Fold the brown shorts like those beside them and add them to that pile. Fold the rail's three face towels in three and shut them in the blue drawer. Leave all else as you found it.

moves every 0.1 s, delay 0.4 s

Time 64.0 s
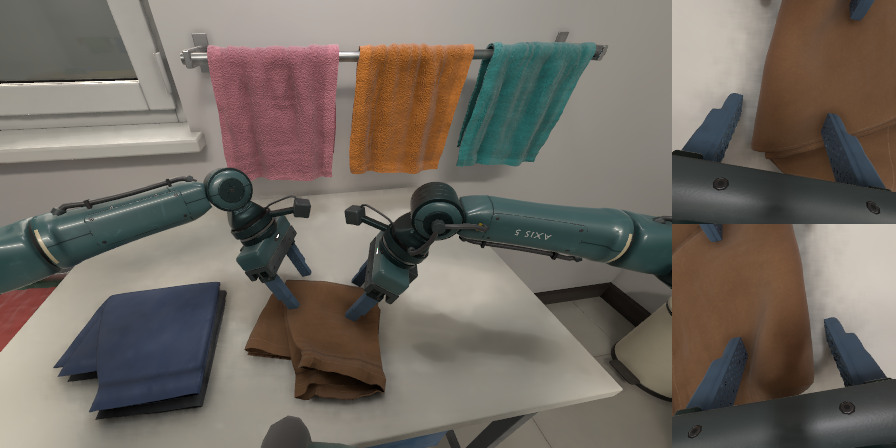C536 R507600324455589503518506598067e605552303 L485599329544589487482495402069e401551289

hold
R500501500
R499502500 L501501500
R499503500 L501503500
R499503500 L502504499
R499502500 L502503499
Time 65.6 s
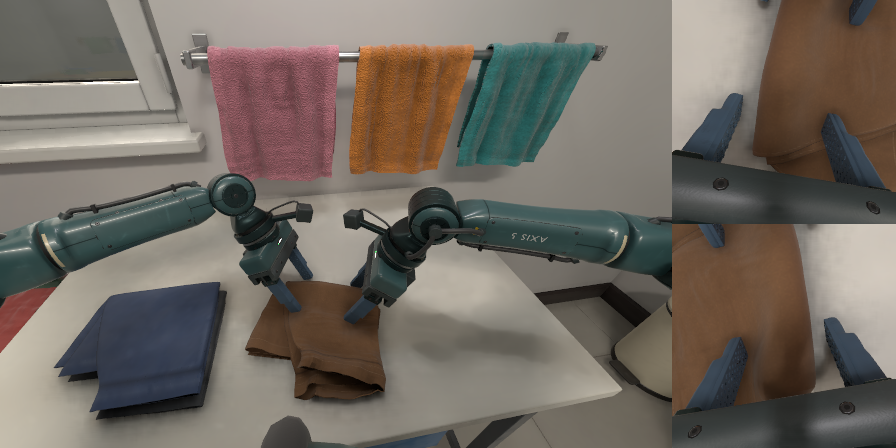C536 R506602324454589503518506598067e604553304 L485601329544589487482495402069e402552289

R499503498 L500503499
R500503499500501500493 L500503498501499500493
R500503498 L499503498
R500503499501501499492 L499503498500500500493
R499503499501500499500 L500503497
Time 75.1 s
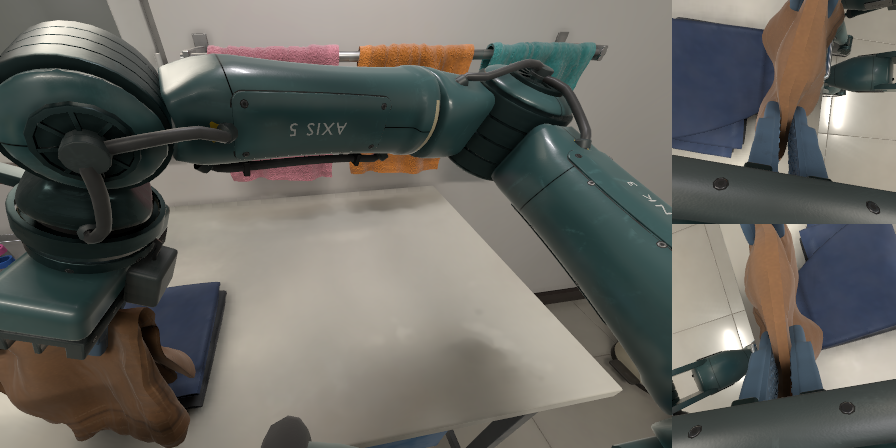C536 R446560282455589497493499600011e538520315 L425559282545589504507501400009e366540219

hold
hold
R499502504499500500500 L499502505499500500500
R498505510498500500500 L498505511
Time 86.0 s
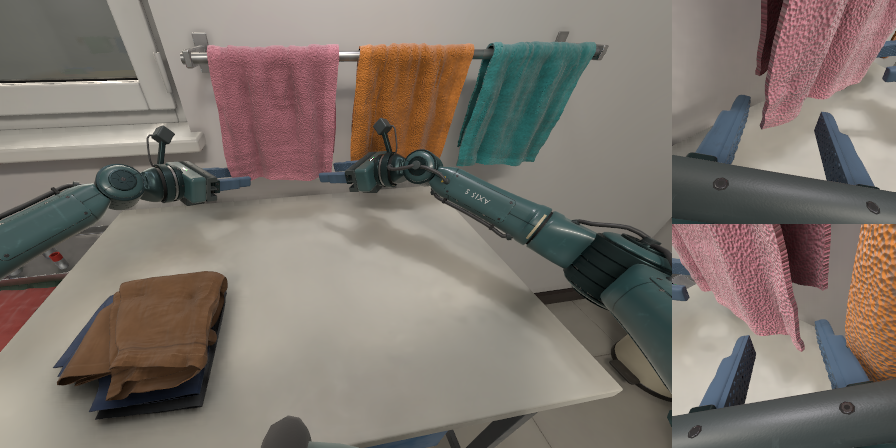C536 R492572392417528548550500586052e588565311 L448570386562528573576500435057e387558275

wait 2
R499501500500500500489 L501500501500500500488
R498501501500500500479 L502501502500500500477
R498501502 L502501503
R498500502 L501501502
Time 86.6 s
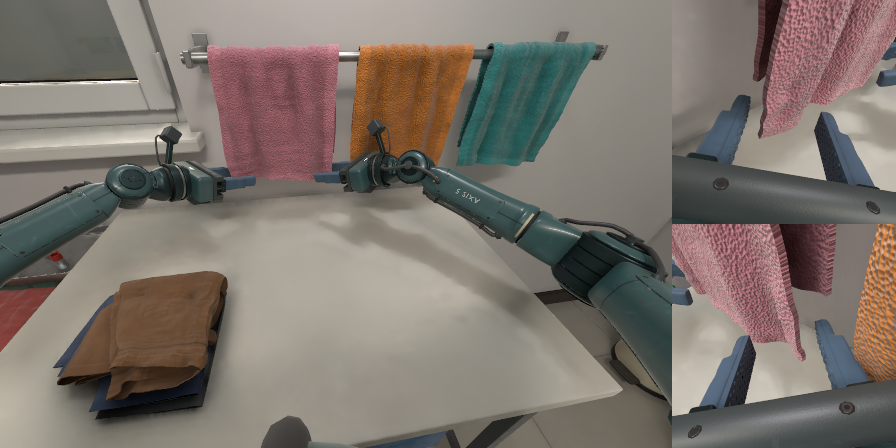C536 R490572393417528549551500586052e587565311 L449570387562527573576500435057e388558276

L501500501
hold
hold
R500500500500500500490 L500500500500500500489
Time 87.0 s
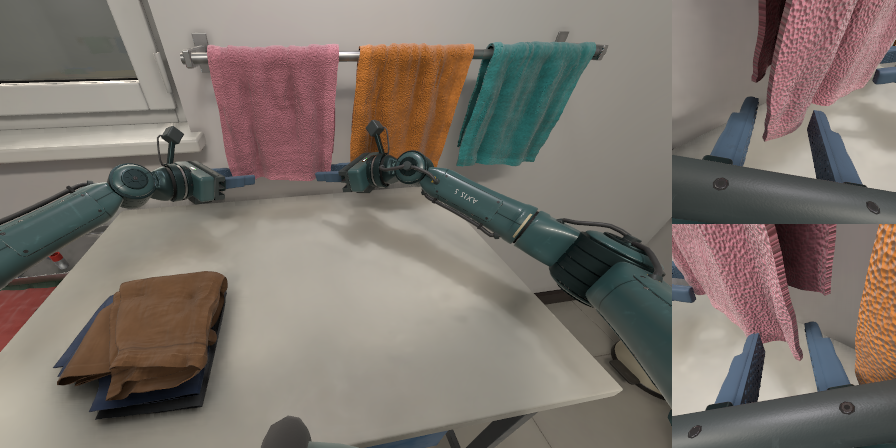C536 R490572394417528549551500586031e586565312 L449571388562527573576500435035e389559277

hold
hold
hold
R500500500500500500489 L500500500500500500489
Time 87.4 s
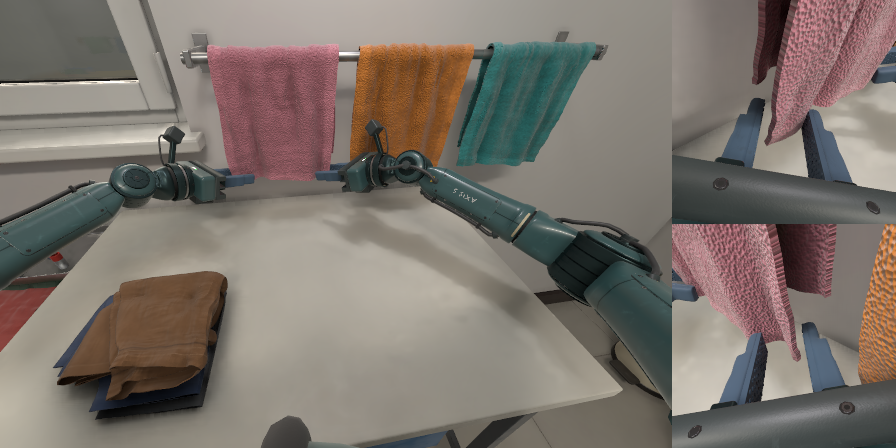C536 R489572394417528549551500586027e586565312 L450571388562527573576500435031e389559277

hold
hold
hold
hold
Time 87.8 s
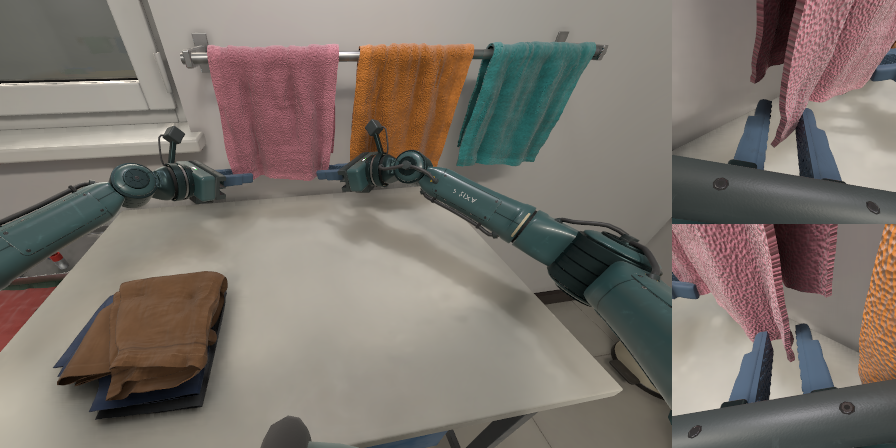C536 R489572394417528549551500586017e586565312 L450571388562527573576500435019e389559277

hold
hold
hold
hold
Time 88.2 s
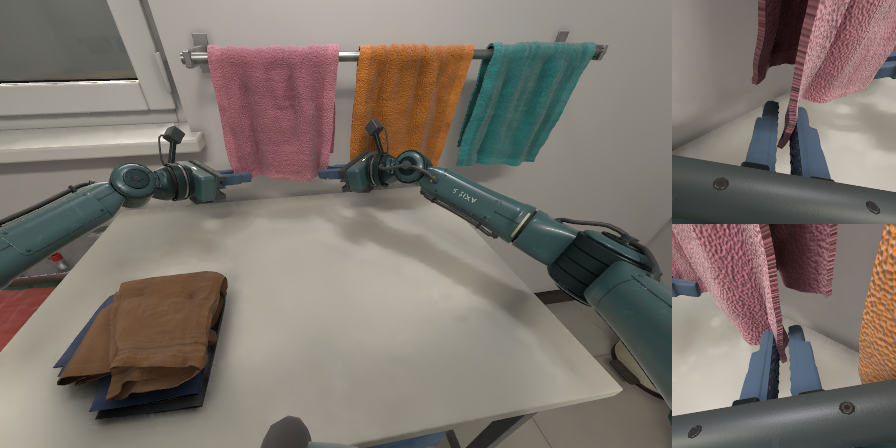C536 R489572394417528549551500586010e586565312 L450571388562527573576500435012e389559277

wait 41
R500500500500500500490 L500500500500500500494
L500500500500500500494
hold
hold
hold
hold
hold
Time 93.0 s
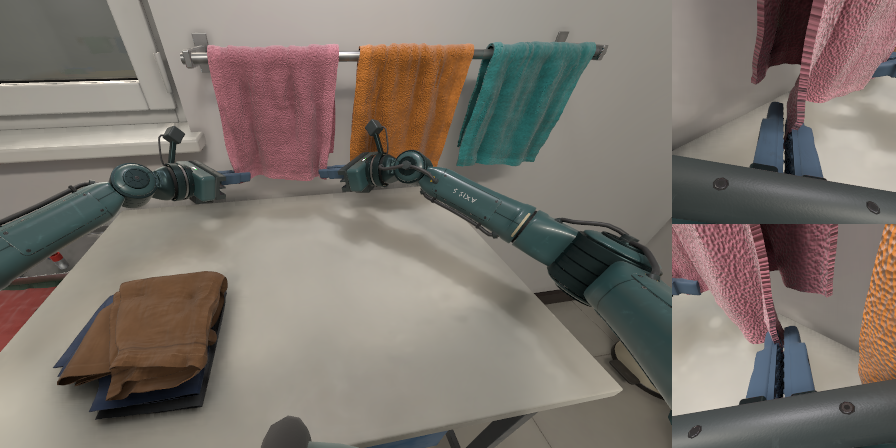C536 R489572394417528549551500586003e586565312 L450571388562527573576500435004e389559277

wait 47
R501499493497500499500 L501499493496500499500
R503497486492500499500 L502498485492500498500e490483494
R505492478488500498500 L503495476488500498500
R506490473485500497500 L503493471485500498500
R506488471483500497500 L503491470483500497500
R506487471482499498500 L504489470482500497500
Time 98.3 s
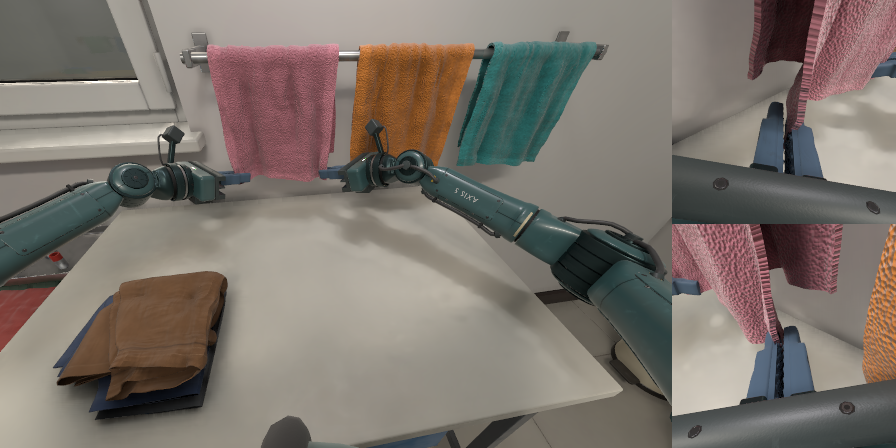C536 R490572392417530548551502586003e586564312 L450570386562530572576497435004e388558276

R505485471482499498500 L504487470482500497500
R505483470483500497500e505490499 L504484470483500497500e493479491
R505480470483500497500e508479498 L504482470483501497500e495479493
R506478470483499498500 L504478469483501497500
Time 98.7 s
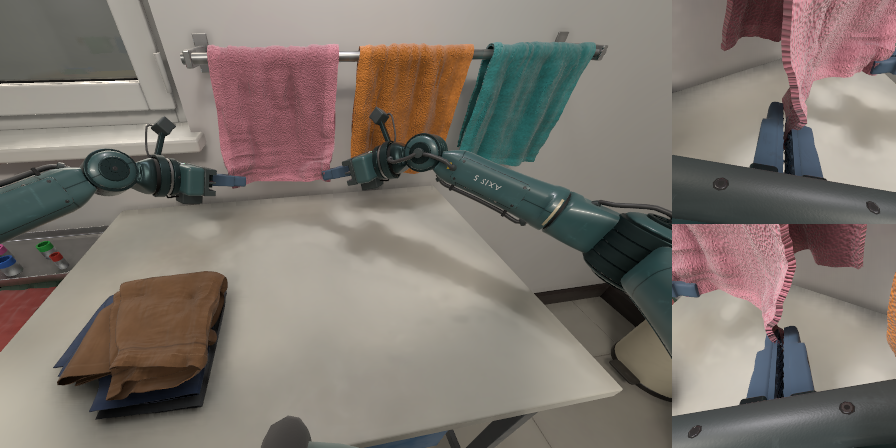C536 R492568381419542540551519584003e593557311 L451567375564542565576480438004e382548272

R506475470483499498500 L503475470483500497500
R505475471482499497500 L504473472483500497500
R505471473482500497500 L504471473482501497500
R505469474483500497500 L503469474482501497500
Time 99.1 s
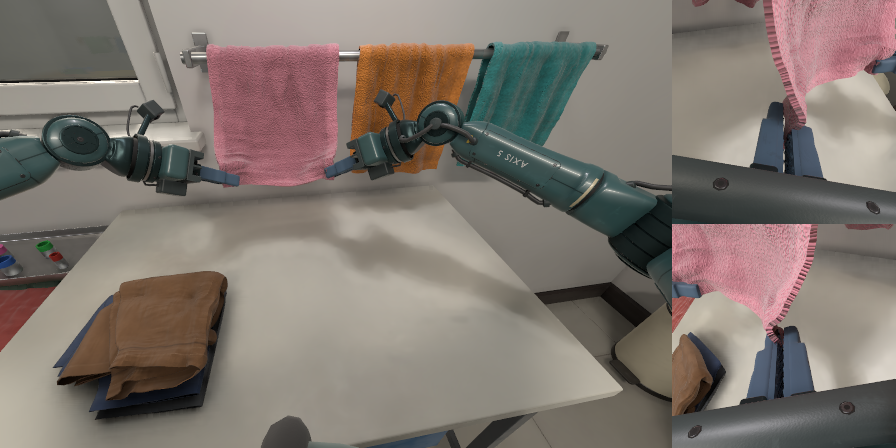C536 R495560369421554528553537577003e596550310 L453560362566554552575462445004e379539268

R504469476483499497500 L503469477483500497500
R503469479483499498500 L503468480484500497500
R503467482484500498500 L503467482484500498500e508481504
R503465482484500498500 L503465483484500498500e510479505
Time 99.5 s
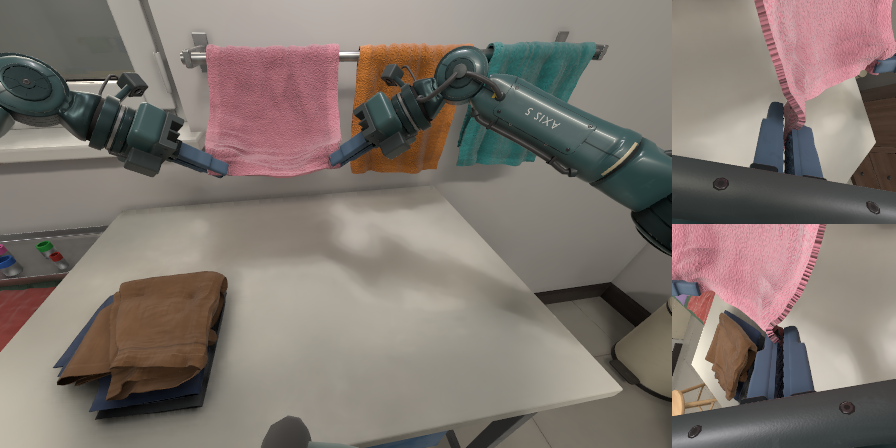C536 R498549357423563513555553565003e598542309 L454549350569563537572446457004e379532266

R503463483485500498500 L502464484485501497500e511480506
R502462485485500498500 L502463486485501497500
R502465488486499498500 L502464488486500497500
R502468490487499498500 L502468490487500498500
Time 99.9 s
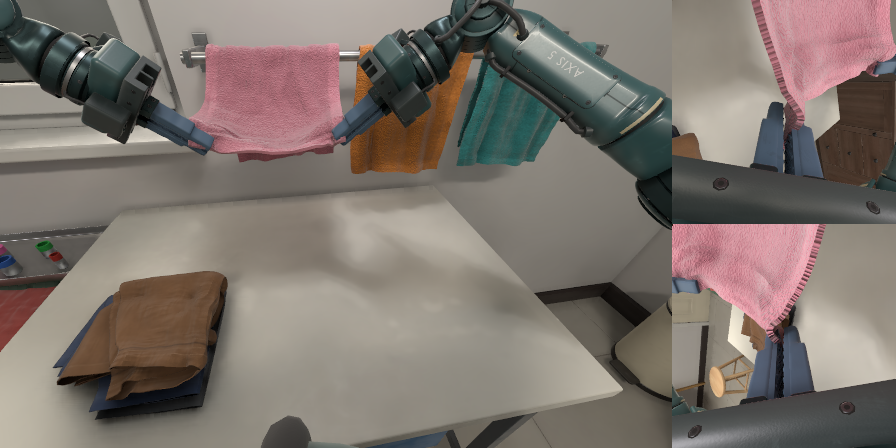C536 R499535349426567497557565551003e595534310 L456535341571567522570435471004e381525267

R501476493491500498500 L501476493490500499500
R500483495494500499500 L501483496494500499500
R500491498496500500500 L500491498497500499500
hold
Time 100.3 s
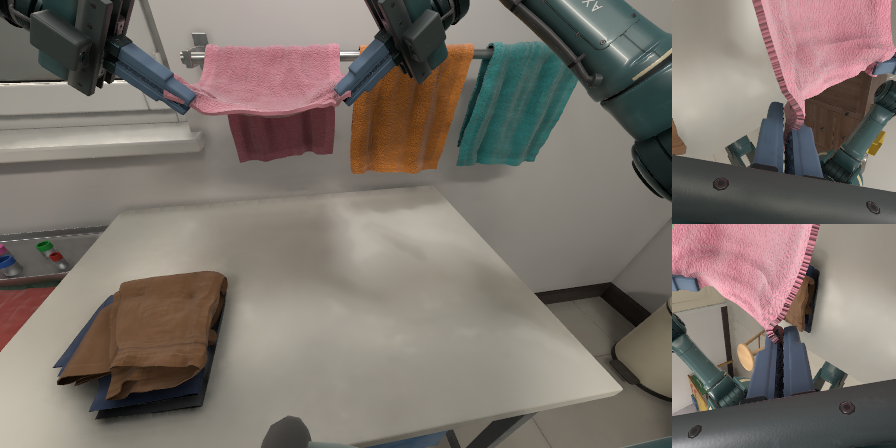C536 R500518343428567481559573535003e587524312 L456518335574567506567427487004e388516271

hold
L500500500
hold
R500497500e501495499 L500497500e500495499
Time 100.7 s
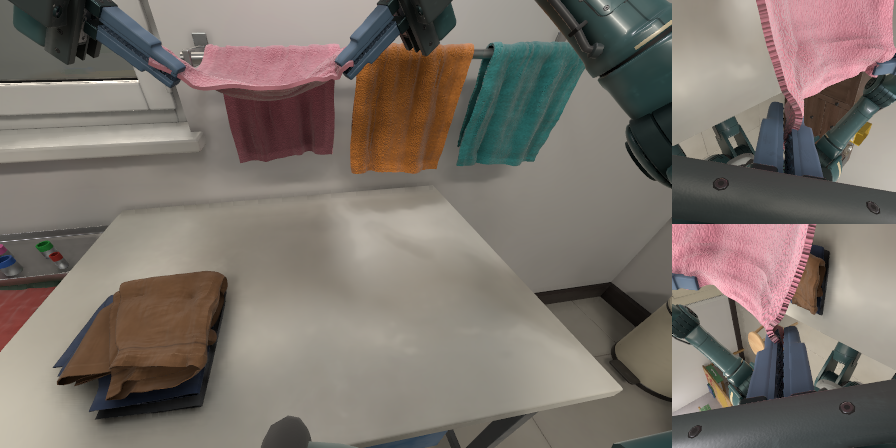C536 R500513341429567477560574530003e584521312 L457513334575567502566426491004e390514272

R500491500e501489499 L500491500e500489499
R501484500e501483500 L500484500e500483500
R501479500e500479500 L500479500e500479500
R500475500e498476500 L500475500e502477501
R499475500e497477500 L500475500e502478501
R500477500e498478500 L500477500e501479501
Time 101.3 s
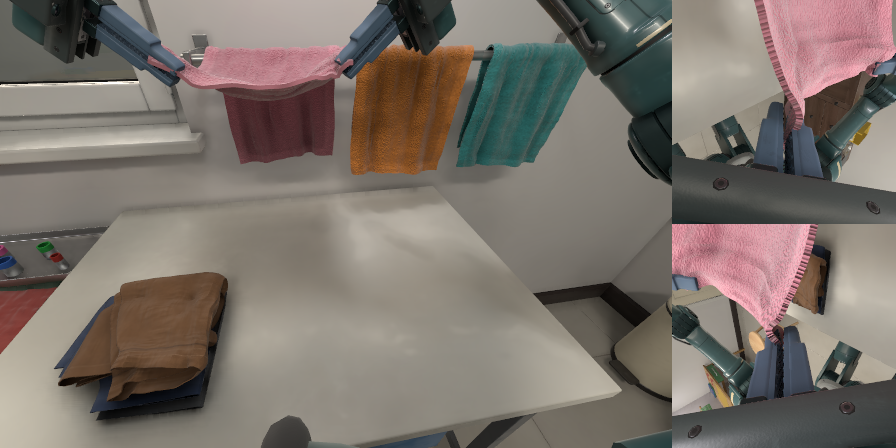C536 R500513341429567477560574530003e584520312 L457513334575567502566426491004e390513272

R500480500e500481500 L500481500e500480500
R500482500e501481500 L500482500e499481500
R500481500e501480500 L500481500e499480500
R500478500e500478500 L500478500e500478500
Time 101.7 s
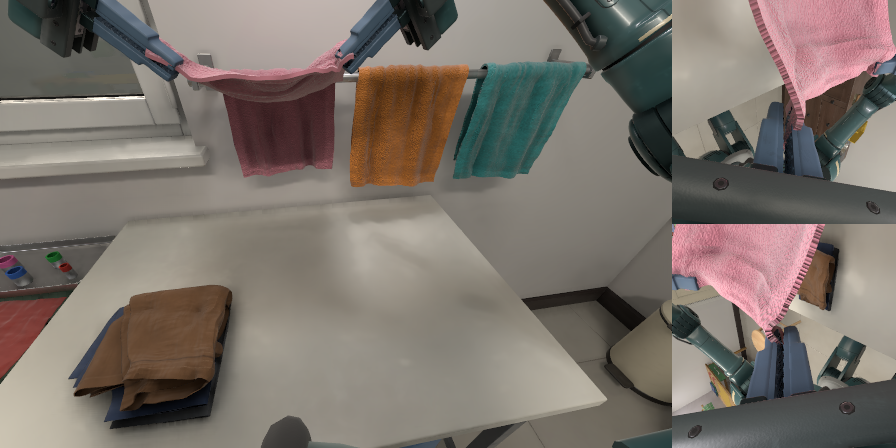C536 R500512341429567477560574531003e584519312 L457511334575567502566426491004e391513272

R500478500e499478500 L500478500e500478500
R500479500e500480500 L500479500e500480500
R500480500e500480500 L500480500e500480500
R500480500e500480500 L500480500e500480500
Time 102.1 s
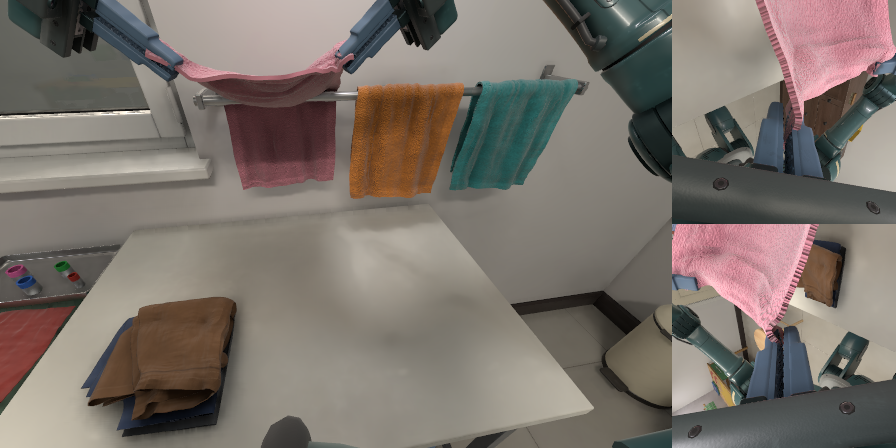C536 R500512341429567477560574530003e584518312 L457512334575567502566426491004e390512272

R500481500e500481500 L500481500e500481500
R500482500e501481500 L500482500e499481500
R500485500e503483500 L500485500e497482499
R500491500e503488500 L500491500e497487499
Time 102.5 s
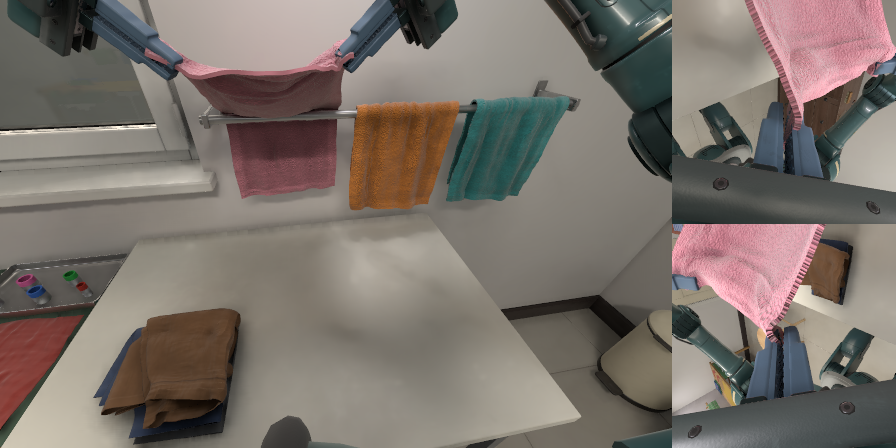C536 R500512341429567477560574530003e584518312 L456511334575567502566426491004e391512272

Re502497500
hold
hold
hold
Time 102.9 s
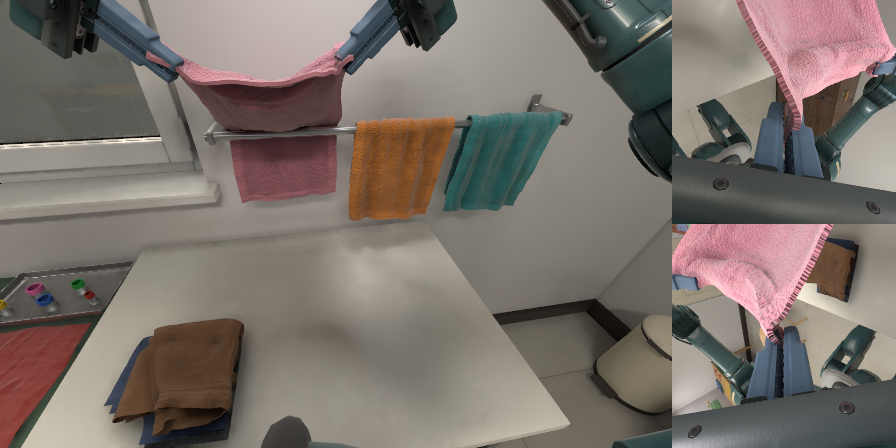C536 R500513341429567477560574530003e584520312 L457512334575567502566426491004e390513272

hold
hold
hold
hold
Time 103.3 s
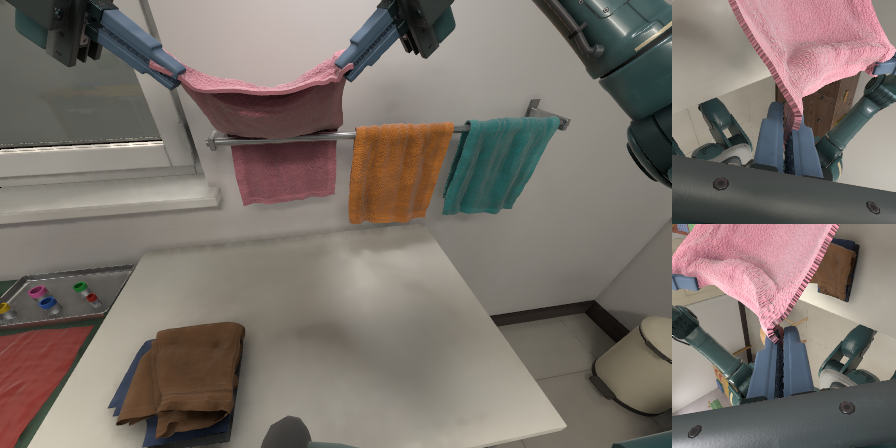C536 R500514341429567477560574530003e585521312 L456514334575567502566426491004e390514272

hold
hold
hold
hold
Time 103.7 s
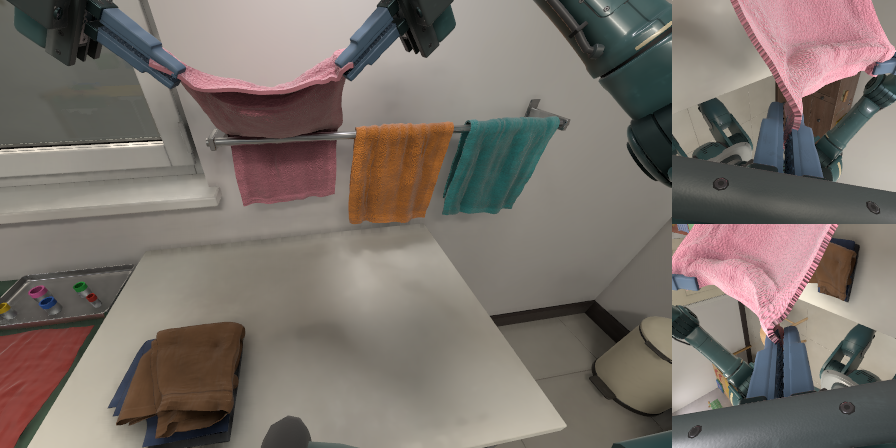C536 R500514341429567477560574530003e585521312 L457513334575567502566426491004e390514272

hold
R501494499 L500494499
R501488498 L500488498
R502481496 L500481496
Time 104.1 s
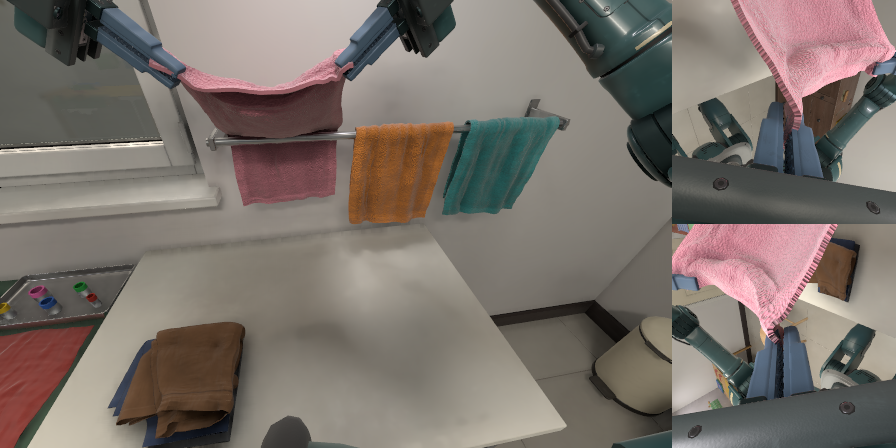C536 R500514341429567477560574530003e585521312 L457513334575567502566426491004e390514272

R502477495 L500478495
R502475494 L500475494
R502476494 L500476493
R502477493 L500477493
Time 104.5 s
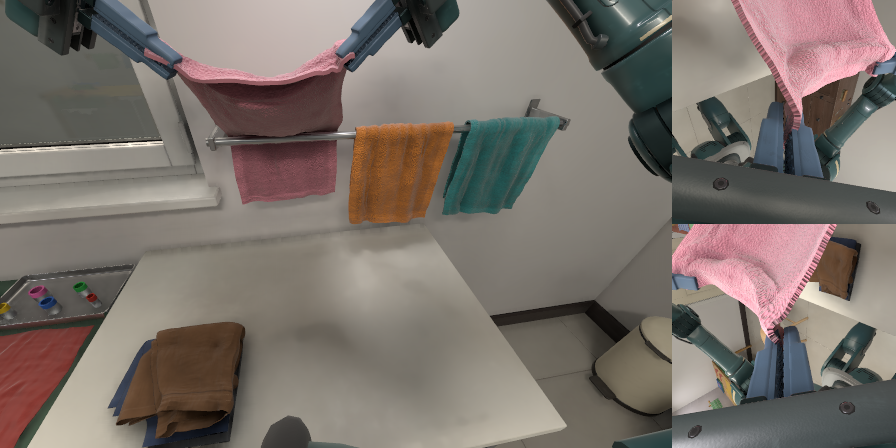C536 R501509341429567477560574530003e583518312 L456509333575567502566426491004e391512272

R502477492 L501478492
R502478492 L501478492
R502478491501500500500 L501478491e507486496
R502479490 L501479490501500500500
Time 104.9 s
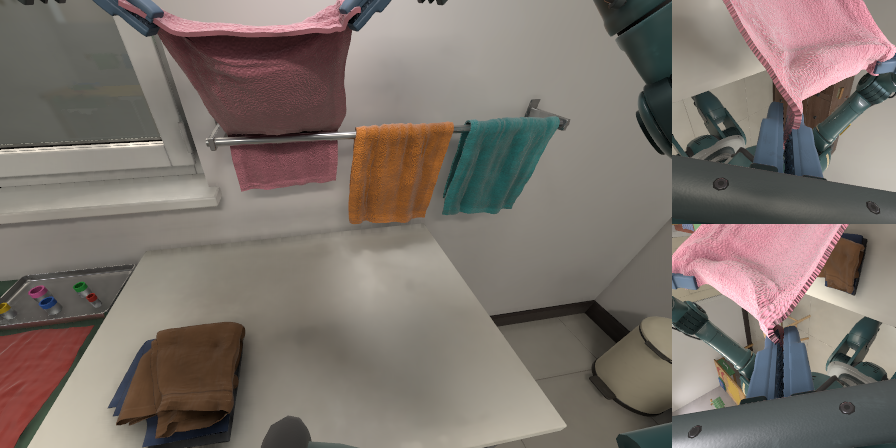C536 R502500339429567478560574530003e581514311 L457500331575567502566426491004e393508272

R502479489501500500500 L501479488502500501500
R502480488501500500500 L501480487
R502481487502500500500 L502480487502500500500
R503481485 L502480486
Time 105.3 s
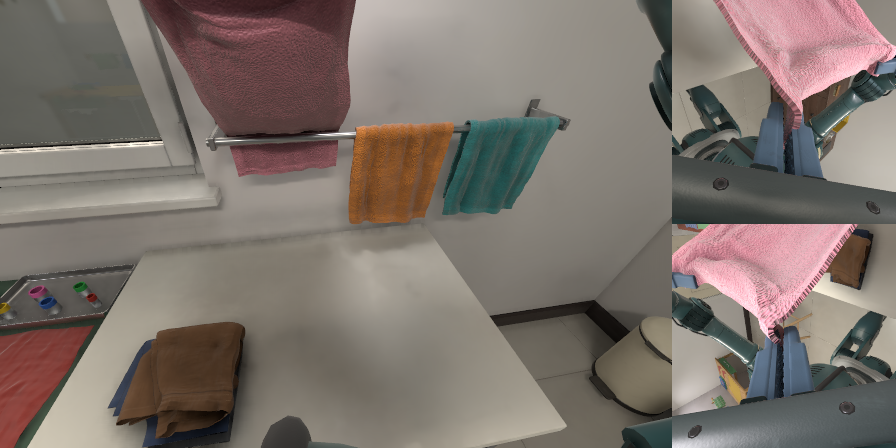C536 R502491335429567478560574531003e579508309 L457491328575567502567426491004e396503272

R503481484501500500500 L502480485502500500500
R503483485501500500500 L502483485
R502485487 L502486486
R502489489501500501500 L501489489501500500500
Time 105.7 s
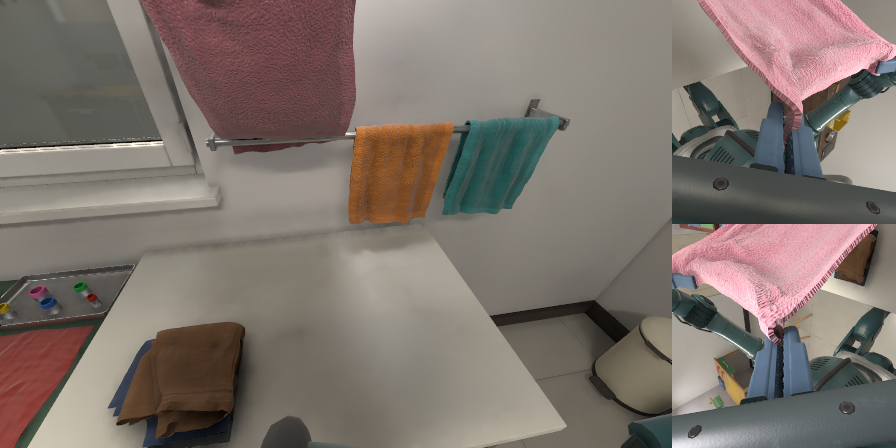C536 R503481329429568480560573533003e577502306 L458481321574567504567427489004e398498269

R501493492 L501493493
L501496497
R500499500 L500499499
hold
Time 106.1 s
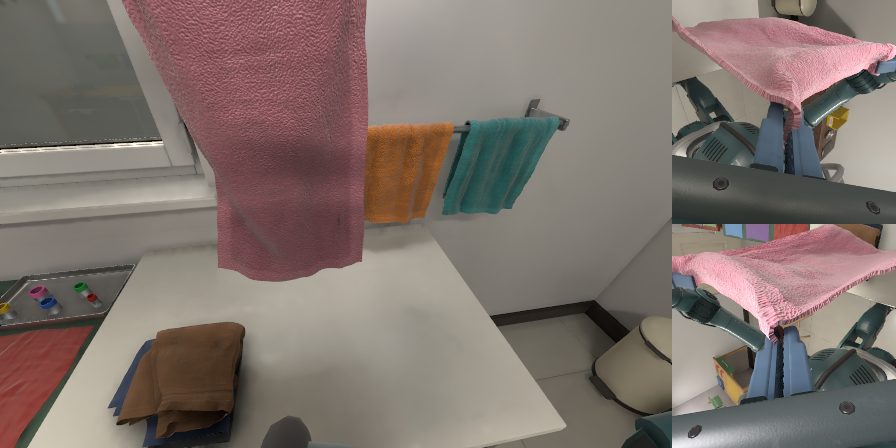C536 R504476324429568480560573534003e577499304 L459476316574567505567427488004e399496267

hold
hold
hold
hold
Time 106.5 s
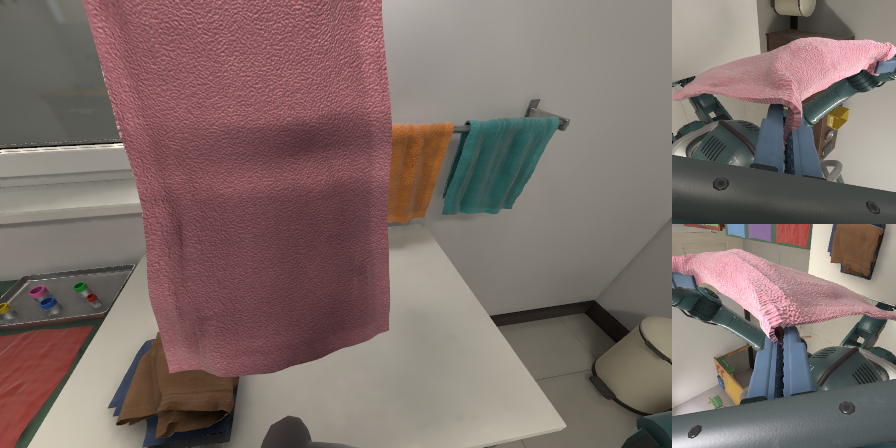C536 R505474323428567481559573534003e577498303 L459474315574567505567427487004e399495266

hold
hold
hold
hold
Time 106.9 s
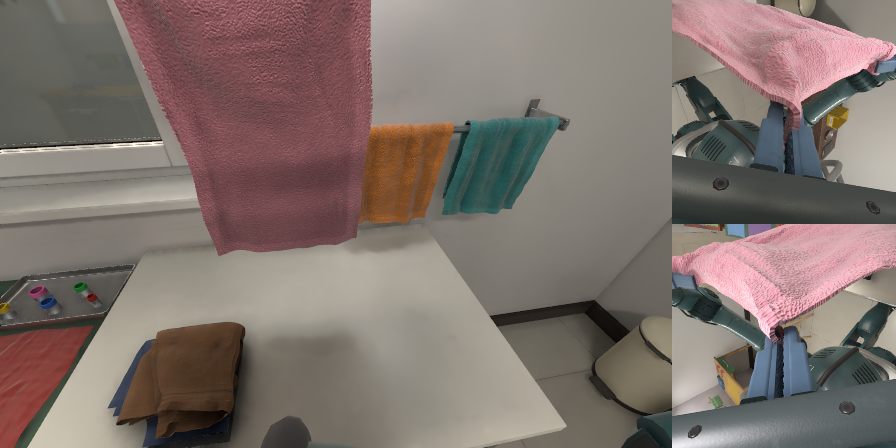C536 R504474323428567481559573534003e577498303 L459474315574567505567427487004e399495266

hold
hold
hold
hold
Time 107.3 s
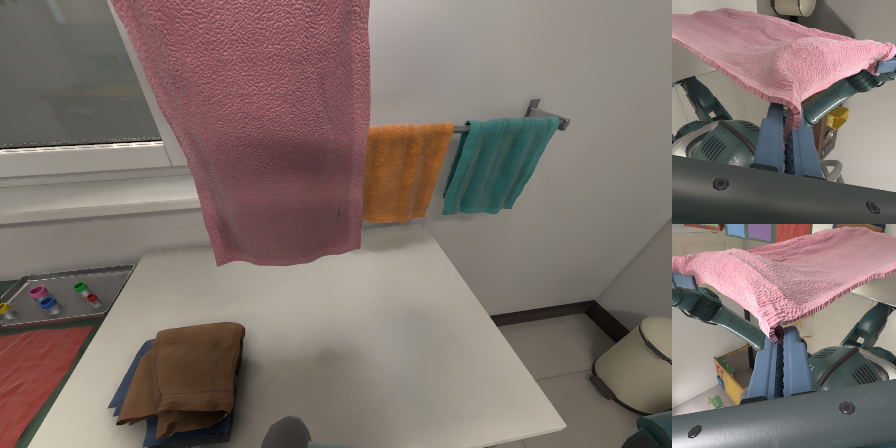C536 R504474323428567481559573534003e577498303 L459474315574567505567427487004e399495266

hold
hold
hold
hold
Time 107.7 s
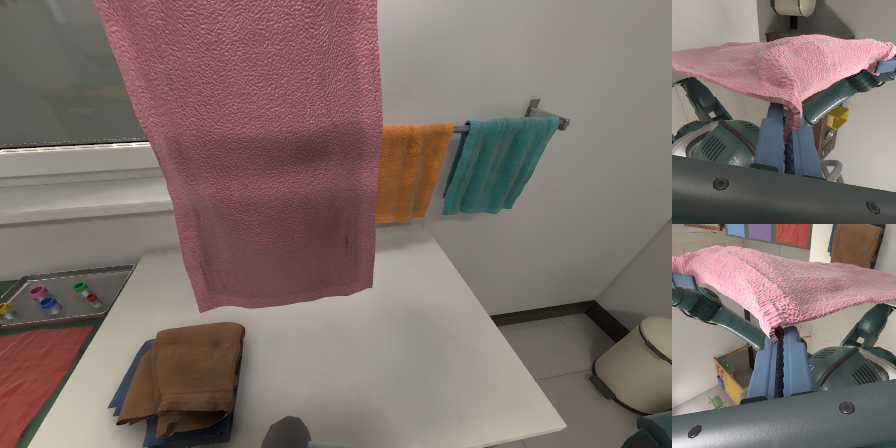C536 R505474323428567481559573534003e577498303 L459474315574567505567427487004e399495266

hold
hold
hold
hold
